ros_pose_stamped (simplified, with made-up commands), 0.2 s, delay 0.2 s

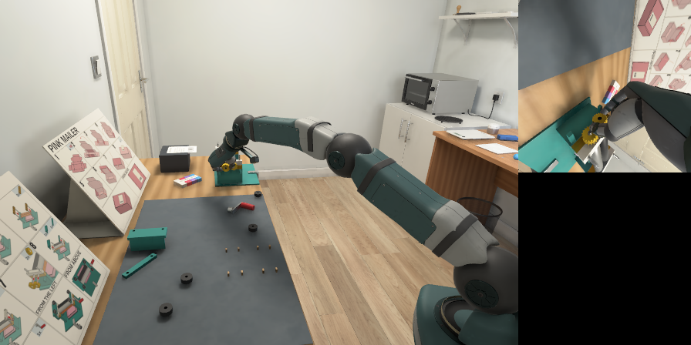R 705 -499 80, 4 -76 -65, 89 33 -32, 11, tips 20 29 124, 15 65 125, 7 45 63. Base. Camera 358 542 527, 20 -90 -39, -98 -22 1
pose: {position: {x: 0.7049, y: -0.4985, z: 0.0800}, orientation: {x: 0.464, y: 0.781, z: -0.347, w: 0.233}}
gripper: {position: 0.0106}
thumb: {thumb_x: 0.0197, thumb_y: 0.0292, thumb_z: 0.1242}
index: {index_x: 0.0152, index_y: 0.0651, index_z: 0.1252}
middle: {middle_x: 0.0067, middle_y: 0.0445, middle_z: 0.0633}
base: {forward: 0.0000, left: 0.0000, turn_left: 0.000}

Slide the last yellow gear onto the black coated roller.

pose: {position: {x: 0.7063, y: -0.5002, z: 0.0784}, orientation: {x: 0.463, y: 0.781, z: -0.347, w: 0.234}}
gripper: {position: 0.0118}
thumb: {thumb_x: 0.0198, thumb_y: 0.0268, thumb_z: 0.1245}
index: {index_x: 0.0154, index_y: 0.0674, index_z: 0.1253}
middle: {middle_x: 0.0067, middle_y: 0.0446, middle_z: 0.0632}
base: {forward: 0.0001, left: 0.0000, turn_left: -0.001}
